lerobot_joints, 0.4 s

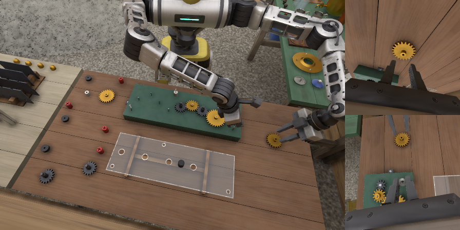R joints 101 -8 -107 64 -57 50 -28, 462 201 953, 0 52 -86, 100 0 0, 16. L joints 101 62 -116 69 -53 76 -92, 486 387 903, 0 -42 -91, 100 0 0, 34. Torso joints 379. Base. Camera 809 -50 1559, -51 0 -86, -4 100 2
{"right_j1.pos": 101.1, "right_j2.pos": -7.9, "right_j3.pos": -107.3, "right_j4.pos": 63.5, "right_j5.pos": -56.9, "right_j6.pos": 50.2, "right_j7.pos": -28.5, "right_grip.pos": 15, "left_j1.pos": 100.9, "left_j2.pos": 62.2, "left_j3.pos": -115.7, "left_j4.pos": 69.0, "left_j5.pos": -53.5, "left_j6.pos": 76.3, "left_j7.pos": -91.8, "left_grip.pos": 31, "t1.pos": 378.9, "forward.pos": 0.0, "left.pos": 0.0, "turn_left.pos": 0.0}

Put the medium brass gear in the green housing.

{"right_j1.pos": 98.8, "right_j2.pos": -8.1, "right_j3.pos": -108.7, "right_j4.pos": 63.7, "right_j5.pos": -58.2, "right_j6.pos": 48.0, "right_j7.pos": -28.6, "right_grip.pos": 0, "left_j1.pos": 97.7, "left_j2.pos": 61.8, "left_j3.pos": -115.7, "left_j4.pos": 68.3, "left_j5.pos": -53.4, "left_j6.pos": 73.9, "left_j7.pos": -93.2, "left_grip.pos": 31, "t1.pos": 378.9, "forward.pos": -0.2, "left.pos": 0.0, "turn_left.pos": 0.0}
